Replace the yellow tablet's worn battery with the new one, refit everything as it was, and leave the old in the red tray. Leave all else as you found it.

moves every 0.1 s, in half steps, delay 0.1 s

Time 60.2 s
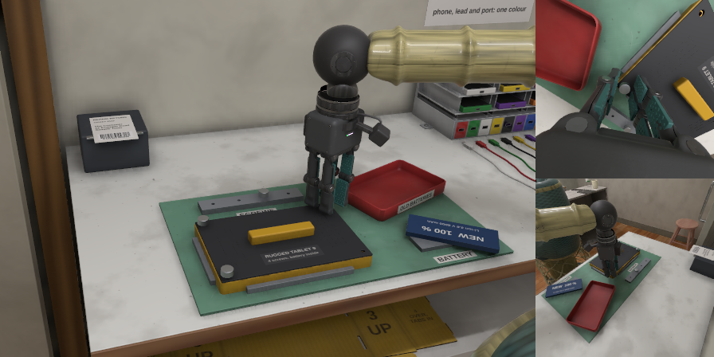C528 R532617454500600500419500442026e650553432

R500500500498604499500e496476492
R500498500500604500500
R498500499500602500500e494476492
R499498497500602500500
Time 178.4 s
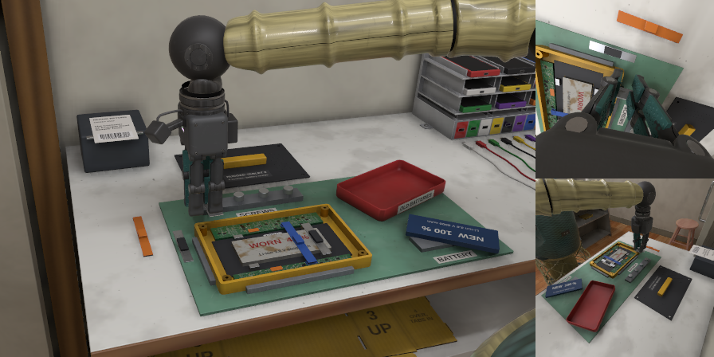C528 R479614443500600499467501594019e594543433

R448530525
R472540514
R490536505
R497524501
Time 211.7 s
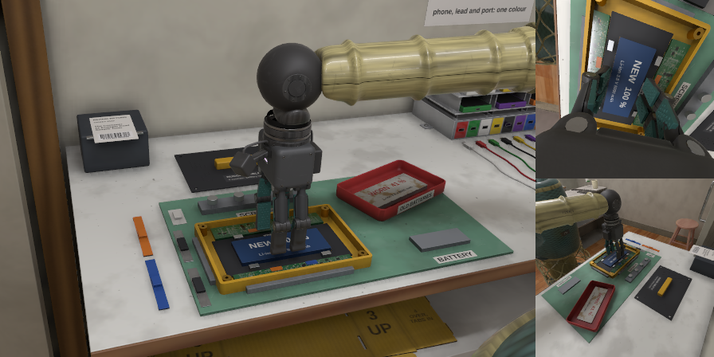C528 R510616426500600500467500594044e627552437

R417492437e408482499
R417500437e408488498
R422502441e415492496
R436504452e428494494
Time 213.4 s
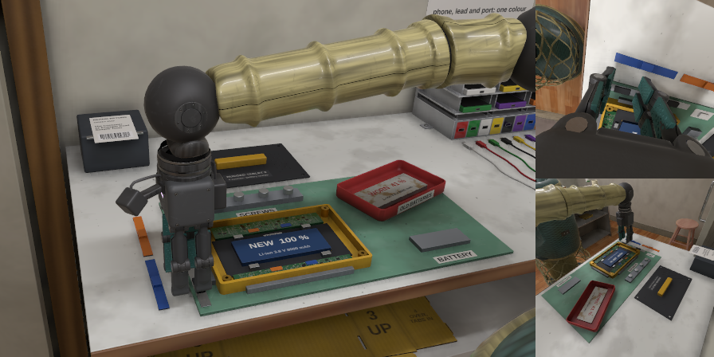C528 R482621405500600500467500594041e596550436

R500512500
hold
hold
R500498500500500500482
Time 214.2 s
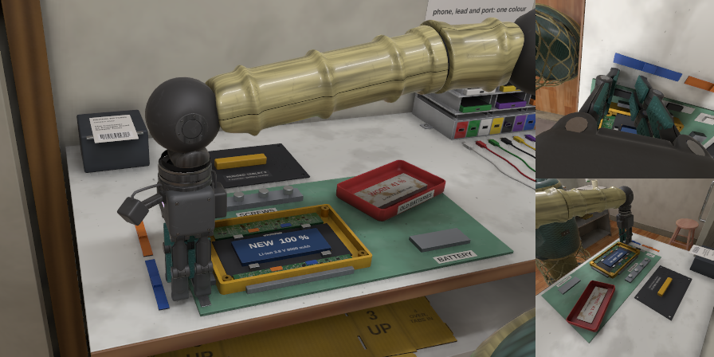C528 R482623405500600500467500594029e596550436

R498500499500500500493
Re501512504
hold
hold
R501486498
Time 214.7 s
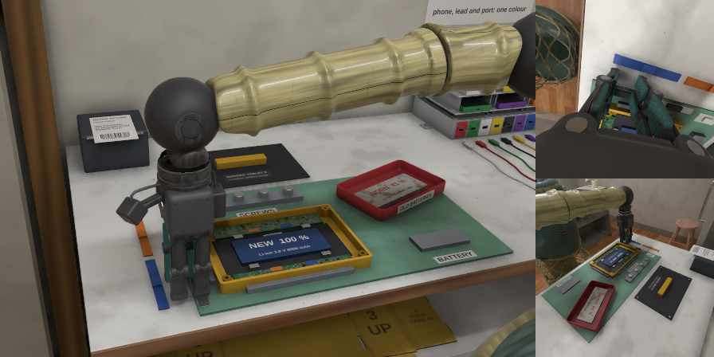C528 R481623405500600500467500594028e596552436

R504472501
R519462512
R538460525
R559472538e570498506
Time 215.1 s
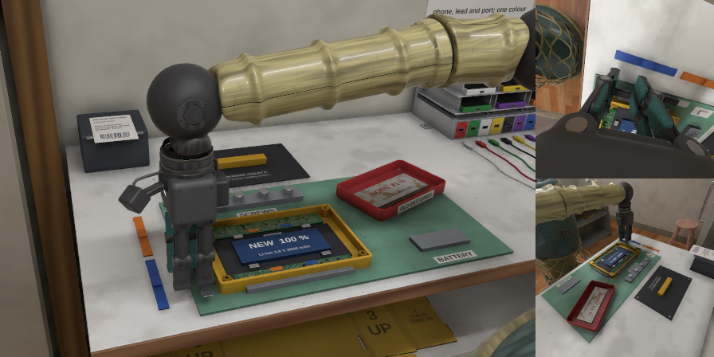C528 R484616406500600500467500594028e602547435

R572488549e587510509
R579498553e590512506
R579498553e590512502
R580500551e587512499
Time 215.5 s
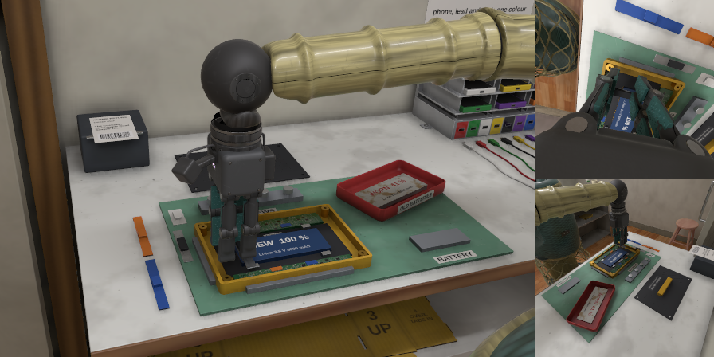C528 R501614417499600500467500594028e622550437

R578500553e585514496
R572502549e578512494
R564506542500500500504e566512492
R545516529e547516496
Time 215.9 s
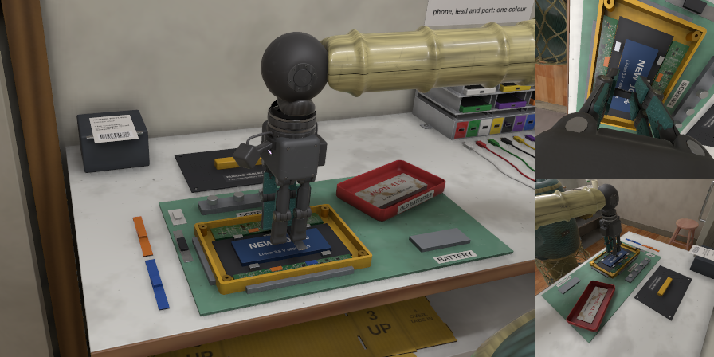C528 R518614428500600500467500594028e639553435

R529524520e530518499
R511524510501500498500e510512501
R504518501e501508503
hold
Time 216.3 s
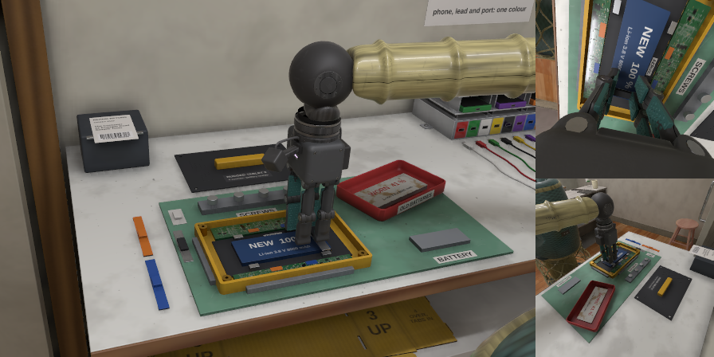C528 R523619432500600500467500594028e643556436

R498502499
hold
hold
R498508499
R498516499
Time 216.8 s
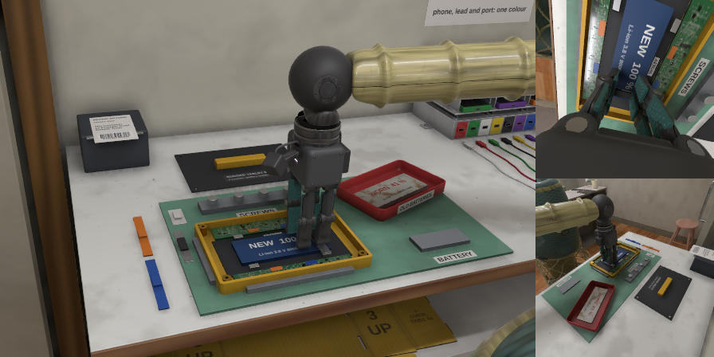C528 R523619432500600500467500594028e643556436

R498522499
R496526499
hold
hold
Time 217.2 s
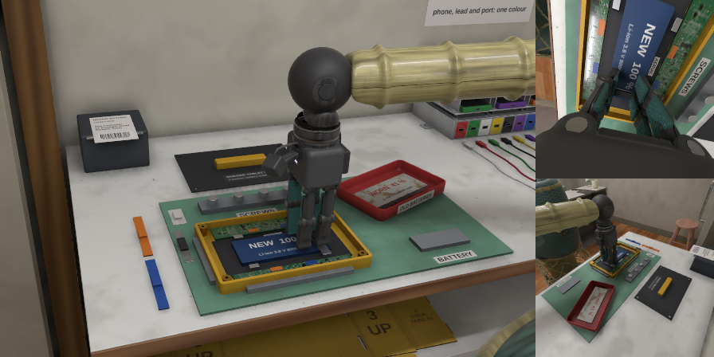C528 R524620432501600501467500594029e642556436

R498516499
R498506499
R496500499
R496498499e499508502
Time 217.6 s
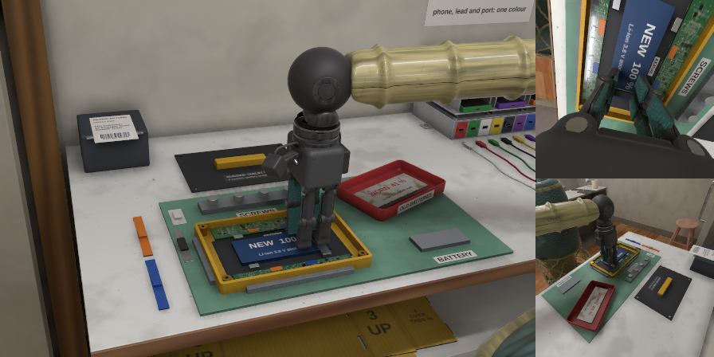C528 R524620432501600500467500594029e643555435

hold
hold
hold
R496498499499500502510
hold
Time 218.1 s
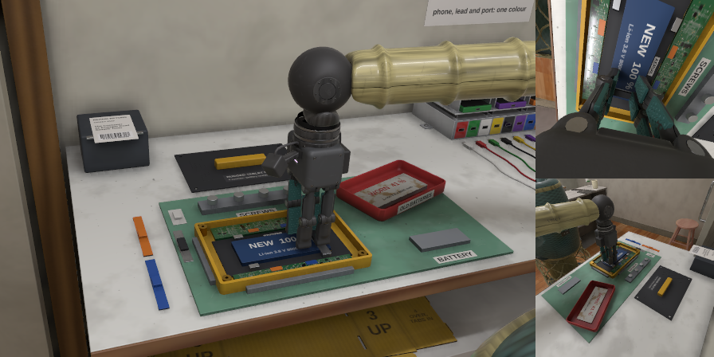C528 R524620432500600500467500594029e643556436

hold
hold
hold
hold
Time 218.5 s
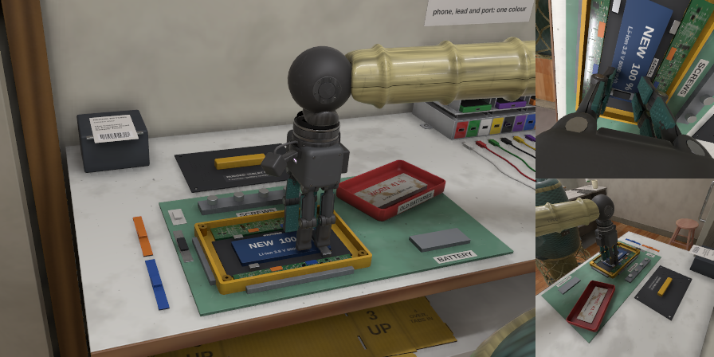C528 R523619432500600500467500594039e643557436

R499484497
R493470496500500500495
R465472484e466482502
R436486471e432488509
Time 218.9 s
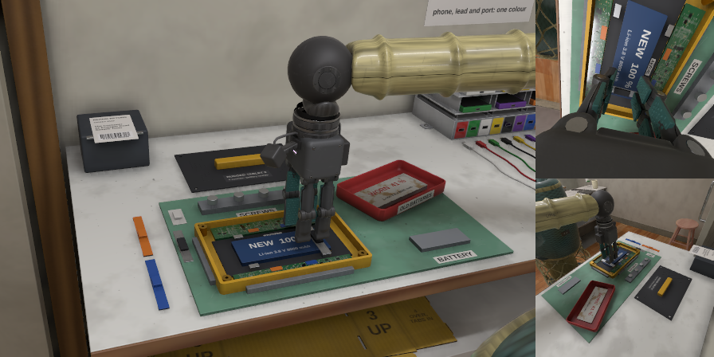C528 R520615430499600500467500594034e640554435

R414496461e410488511
R407498457e403488508
R407500457e400486503
R407500457e401488500
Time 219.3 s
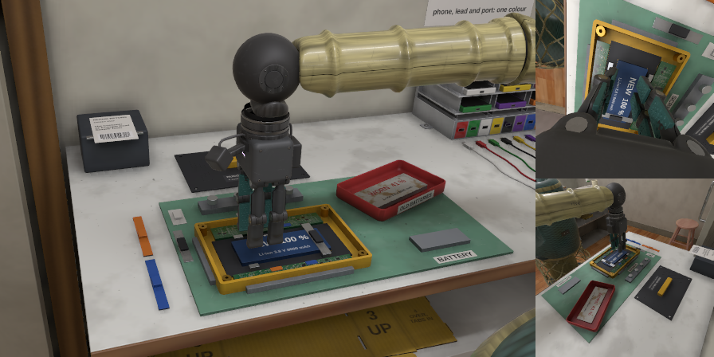C528 R500614422500600500467500594034e619551437

R405500456e401492495
R407500457e402494491
R412500459e409496489
R420502461e416498487
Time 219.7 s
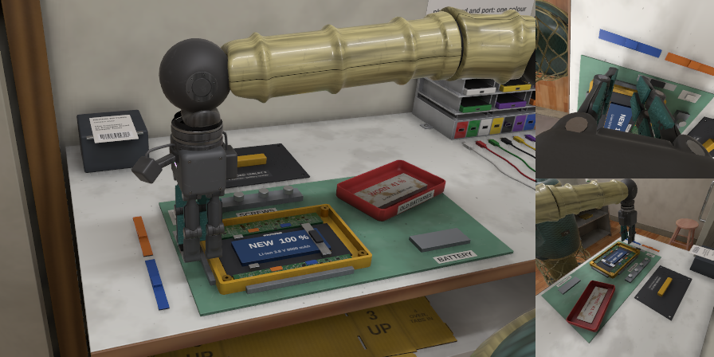C528 R480614412500600500467500594034e597549435

R434506470e430500488
R449508477e448504492
R469512486
R483514493
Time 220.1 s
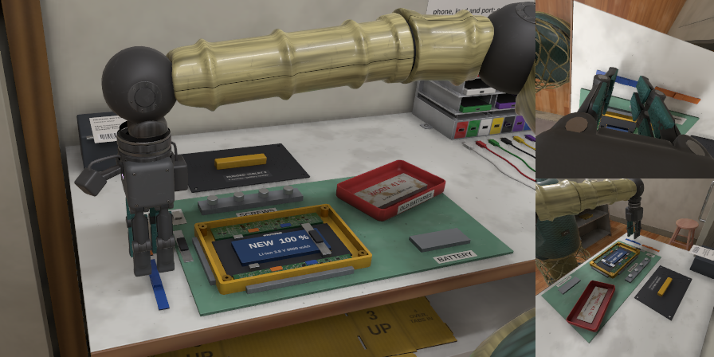C528 R468616407500600500467500594034e585550433

hold
hold
hold
R500500500
hold
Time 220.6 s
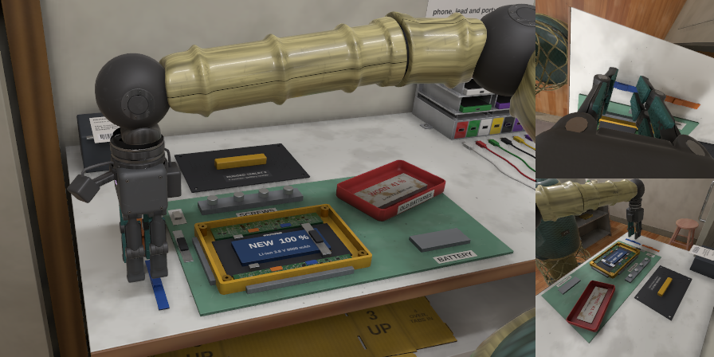C528 R467617407500600500467500594034e584550433

hold
R501510498500500500497
R501520498
R498526499
R498524499
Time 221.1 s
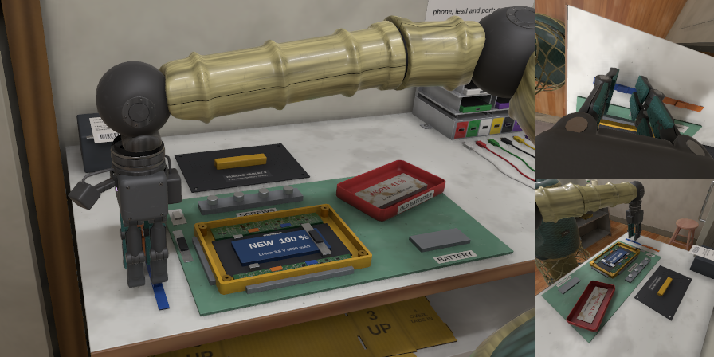C528 R467621407500600500467500594031e583551434

R500518500e499514504
R502512501
hold
hold
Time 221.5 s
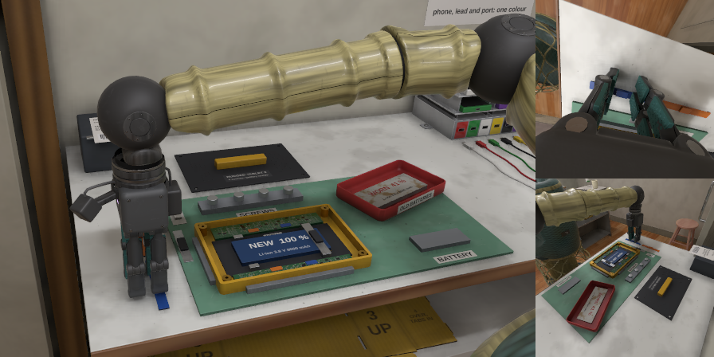C528 R467624407500600500467500594031e583553434

R499500497500500500482
hold
R500500500
hold
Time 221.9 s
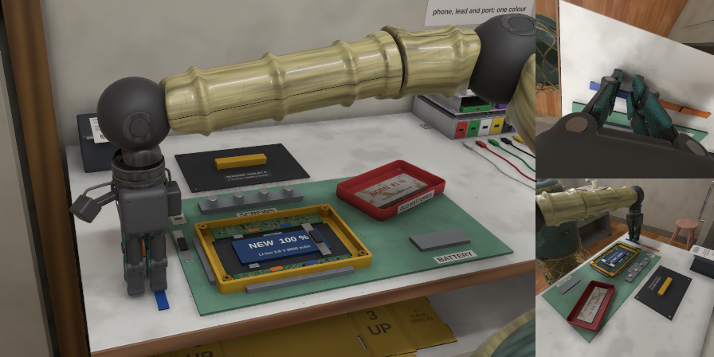C528 R467624407500600500467500594019e583553434

hold
R500498500500500500492
hold
hold
hold
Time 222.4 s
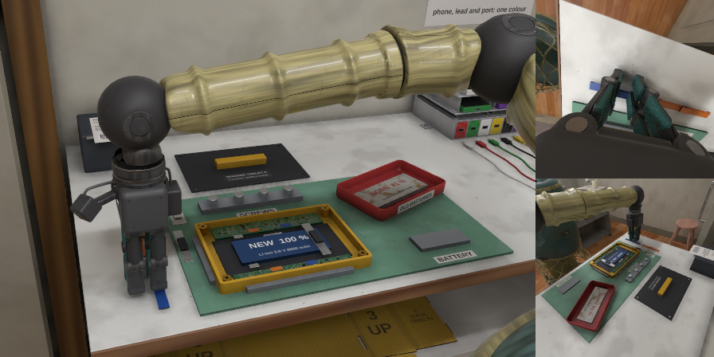C528 R467624407500600500467500594019e583553434

R500486500
R504468501
R522456509e525482500
R546456521e551486506
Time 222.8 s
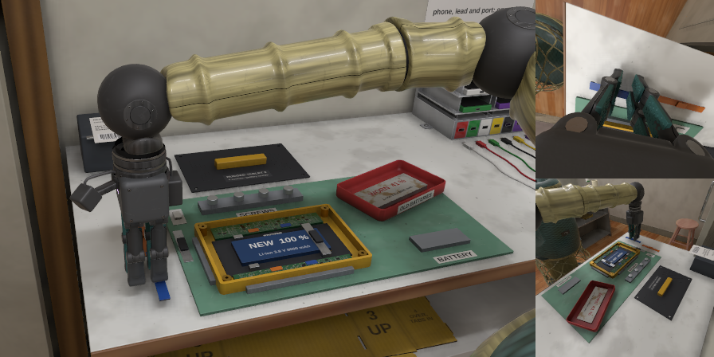C528 R469618408500600500467500594019e586550434

R571470534e574492511
R586486540e588500514
R591496542e595504512
R593500543e596506508
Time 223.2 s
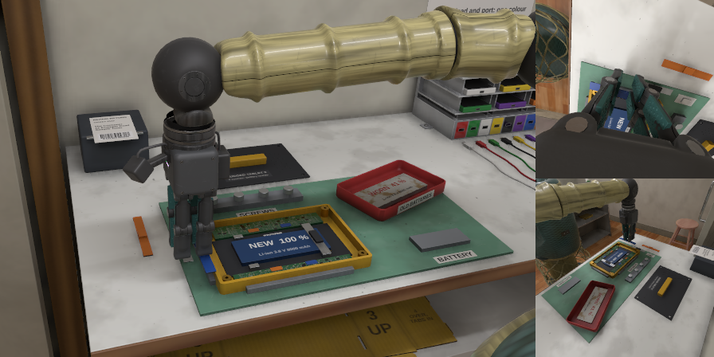C528 R487614416499600500467500594019e605549436

R593500543e597506504
R591500542e594510501
R586502540e587512499
R577508535e577512496
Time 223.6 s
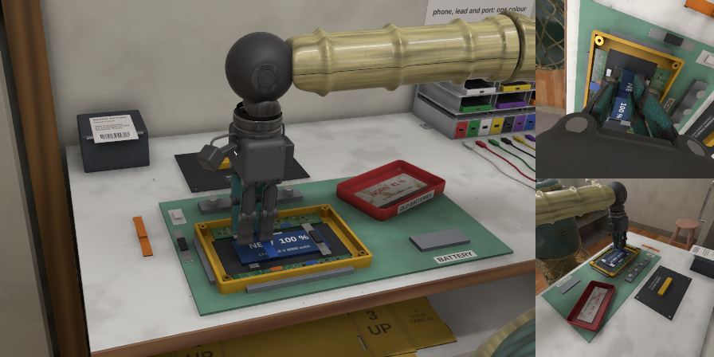C528 R507614425499600500467500594019e627552437

R558516527e556516497
R538524519e538518500
R518524508e516512501
R506520502e504506501
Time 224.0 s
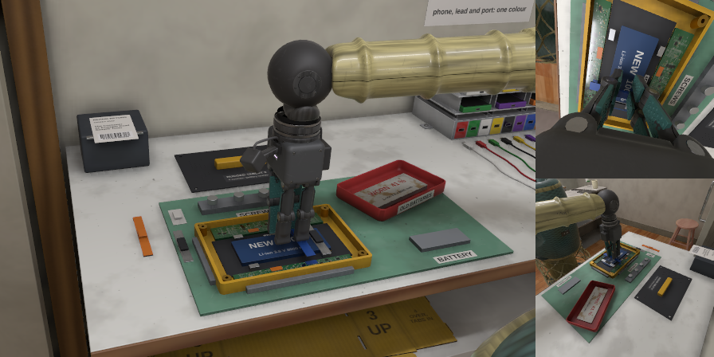C528 R517618430499600500467500594019e636555437

Re497504501
R498504499
hold
hold
R500506500
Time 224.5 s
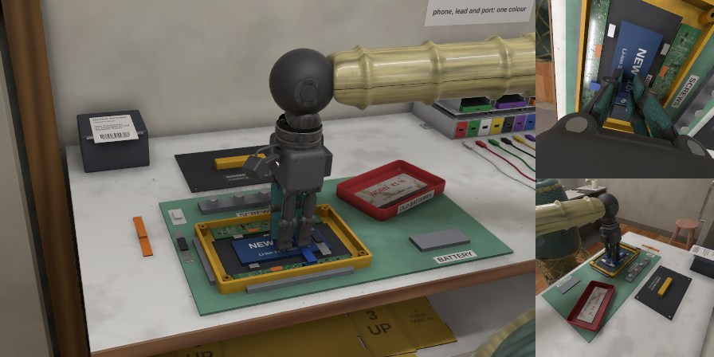C528 R517620430500600500467500594019e636556437

R500514500
R500520500
R500524500
hold
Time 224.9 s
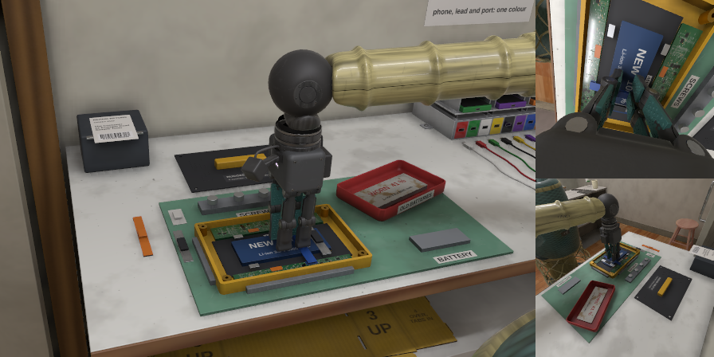C528 R517620430500600501467499594019e636555437

hold
R500514500
R500504500
R500498500e504506501
R500496500
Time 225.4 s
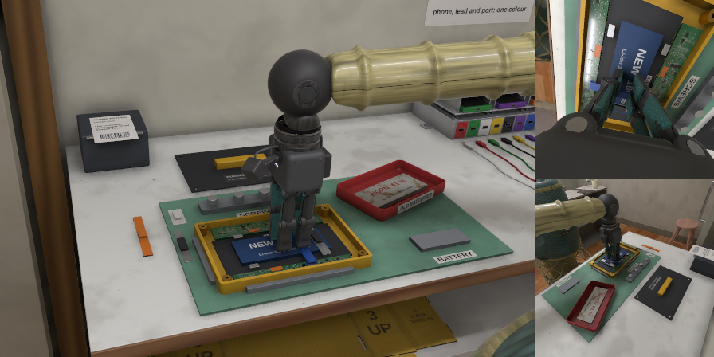C528 R517620430500600500467500594019e636555437

hold
hold
R500496500500500500510
hold
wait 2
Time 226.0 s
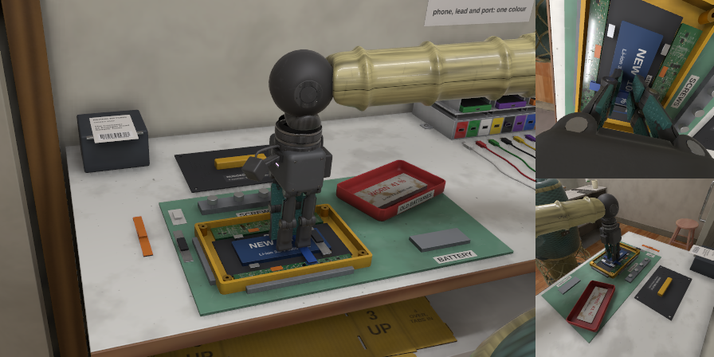C528 R517620430500600500467500594019e636556437

hold
hold
hold
hold
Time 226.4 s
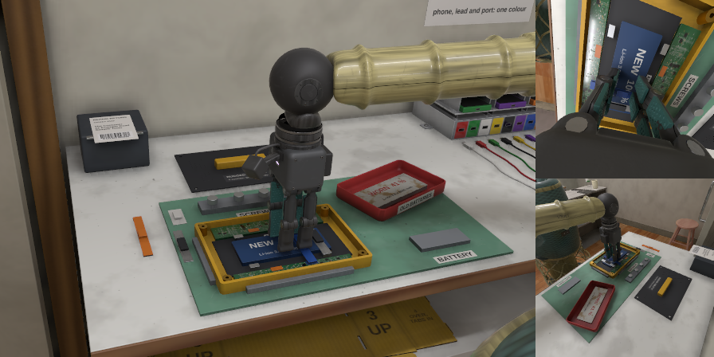C528 R517620430500600500467500594029e636555437

R498484499
R491470501500500500505
R462472513e463490503
R431484524e432498509
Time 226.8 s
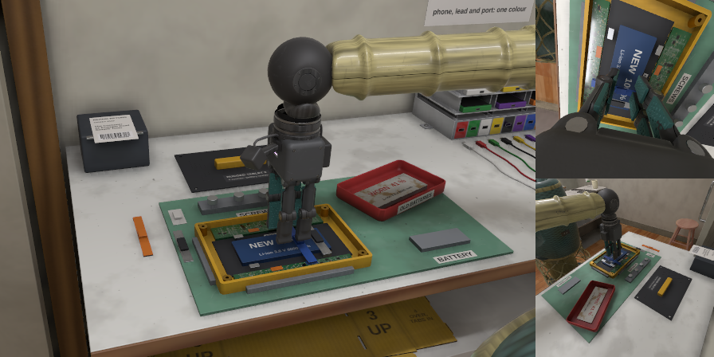C528 R513615431499600500467500594034e633553437

R411496534e413500510
R404498536e405500507
R402500536e402504504
R402502537e403506500
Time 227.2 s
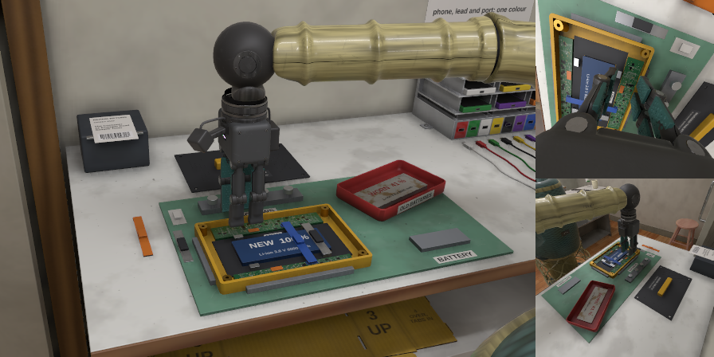C528 R493614439500600499467501594034e613554438

R406502537e406508497
R414500533e413508495
R429502525e428508494
R445506520e443508494
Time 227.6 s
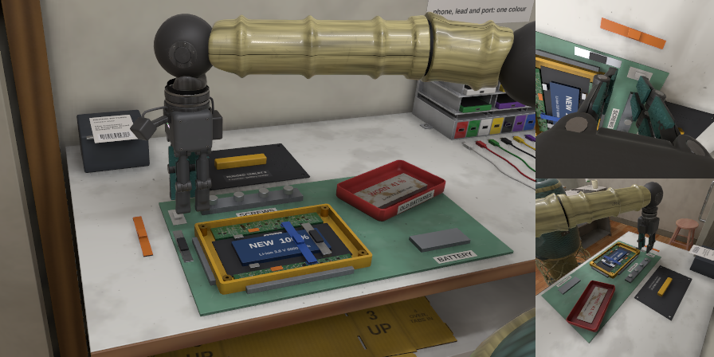C528 R474614446500600499467501594034e593555437

R463510515
R478512510
hold
hold
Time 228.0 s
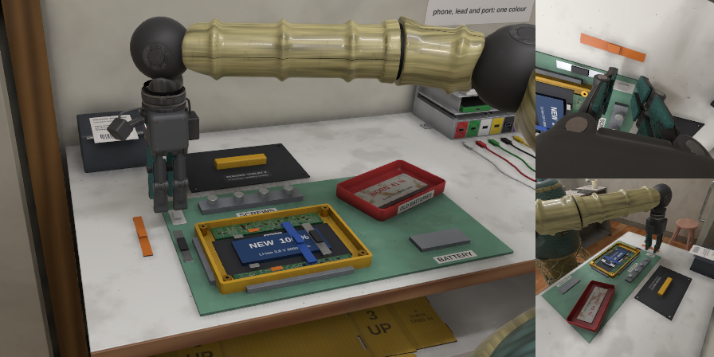C528 R469616448500600500467500594034e588557436

hold
R498500499
hold
hold
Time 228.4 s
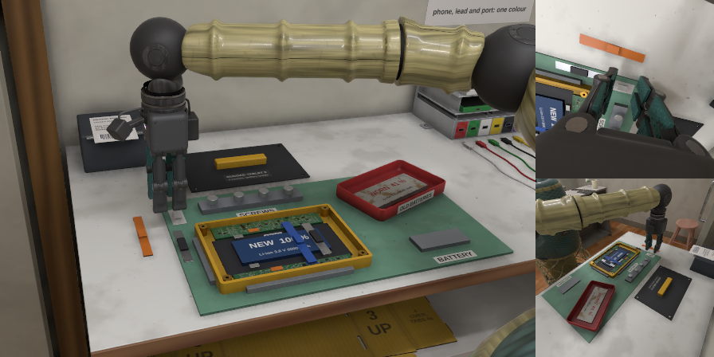C528 R468616448500600500467500594034e588557436

hold
R500510500500500500497
R500520500
R501524498
R501522498
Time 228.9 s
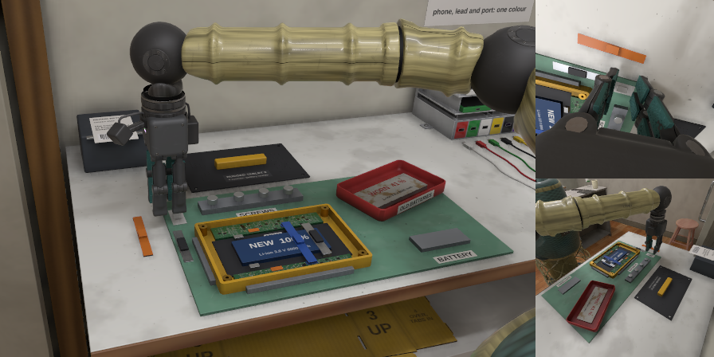C528 R468619448500600500467500594031e588558437

R500518500e499514504
R500512500
R500506500
hold
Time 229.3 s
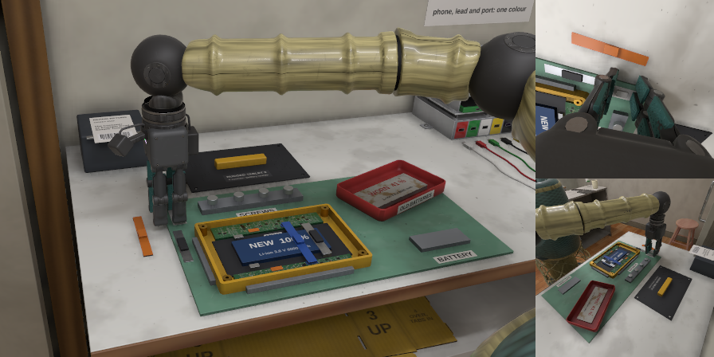C528 R468623448500600500467500594031e588560437

R500500500500500500482
hold
hold
hold
hold
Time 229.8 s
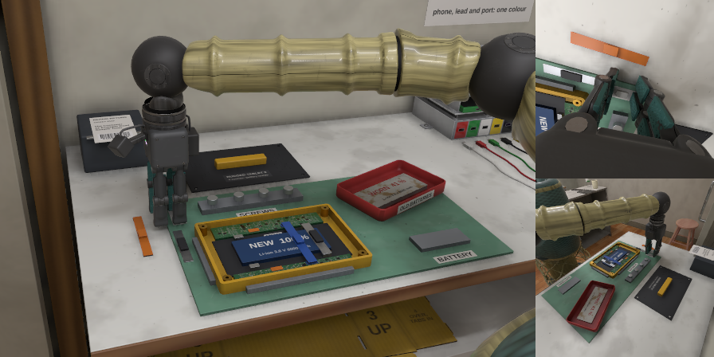C528 R468623448500600500467500594031e588560437

hold
hold
hold
R501500498500500500492
hold
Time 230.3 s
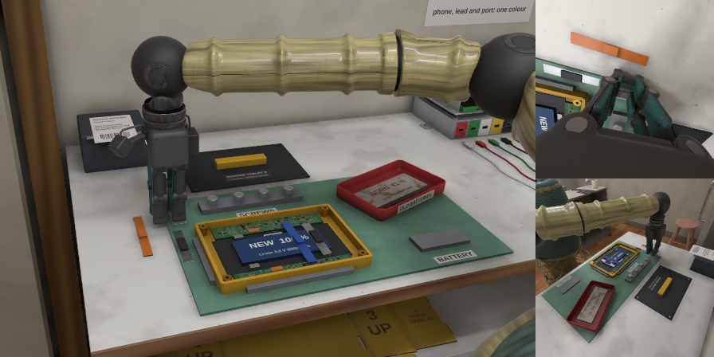C528 R469623448500600500467500594019e588560437

hold
hold
R500482500
R505466497
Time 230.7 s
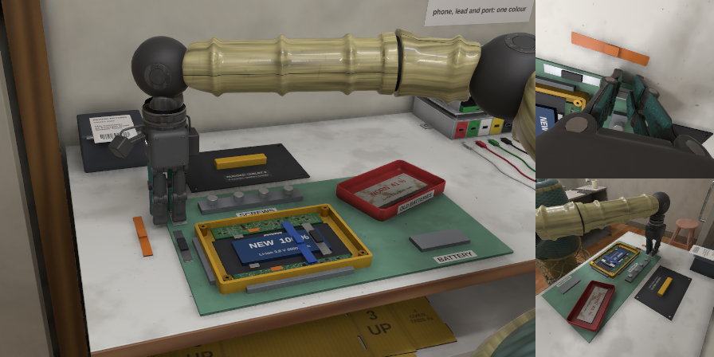C528 R469622448500600500467500594019e588559437

R528458486e530478499
R553462473e556480503
R577474464e576482506
R590488456e589486506
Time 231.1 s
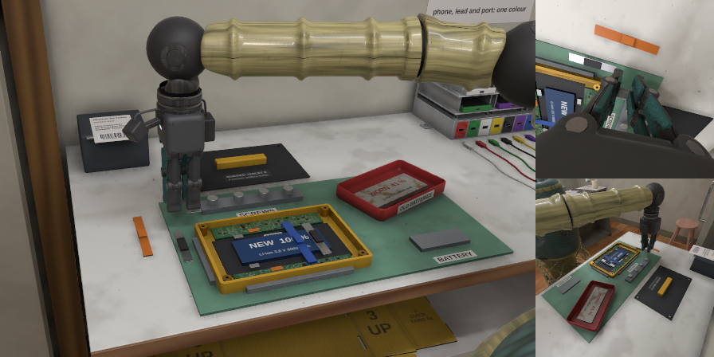C528 R479614443499600501467499594019e599554437

R596496451e594490503
R596500451e592494501
R591502454e585498498
R583506460e577498496
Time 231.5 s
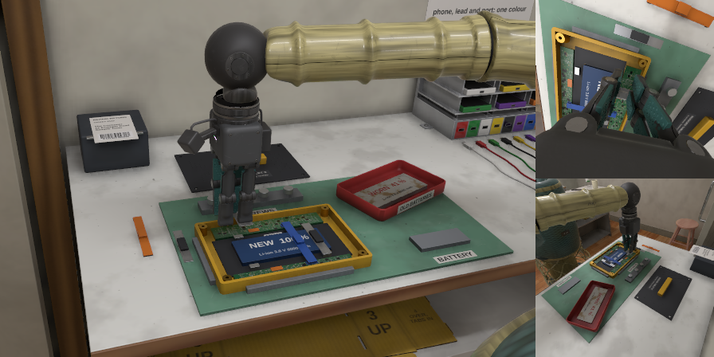C528 R500614433499600501467499594019e620552438

R565516468e558504496
R545524477e536512499
R523526488
R506522496
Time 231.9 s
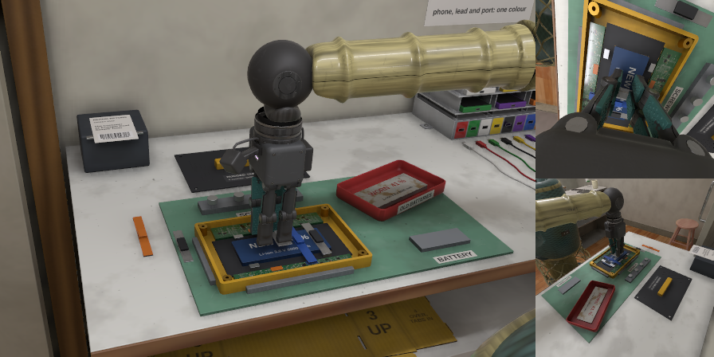C528 R510618427499600500467500594019e630554437

R498512499
hold
R500502500
hold
hold
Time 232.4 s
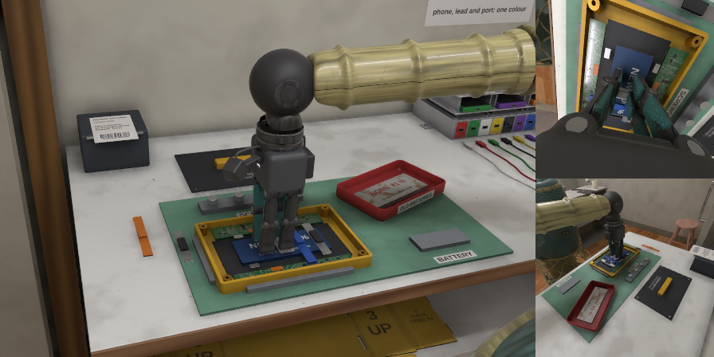C528 R510620427500600500467500594019e630555437

R500508500
R500516500
R500522500
R500526500
R500528500
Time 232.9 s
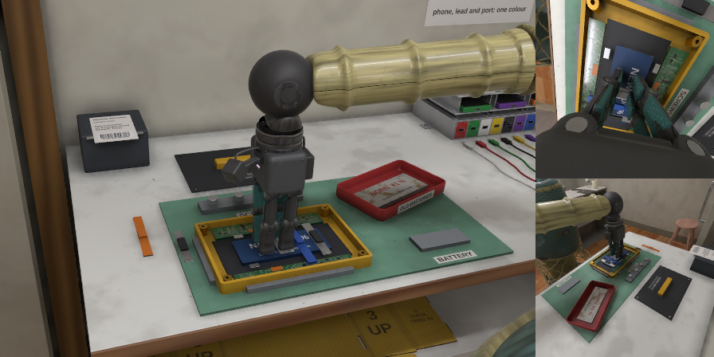C528 R510620427500600501467499594019e629554437

R500526500
R500514500
R500504500e503512503
R500498500
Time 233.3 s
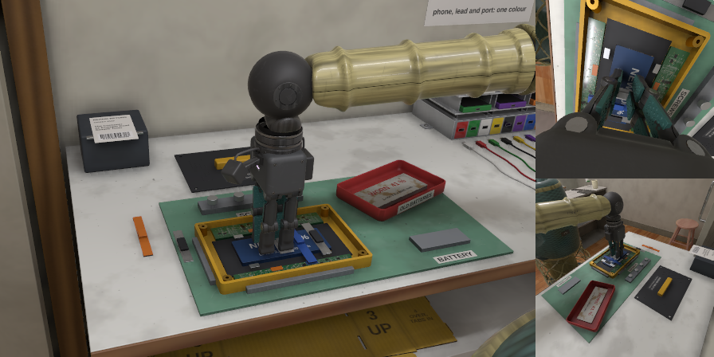C528 R510620427500600500467500594019e629555437

R500496500
hold
hold
R500496500500500500510
hold
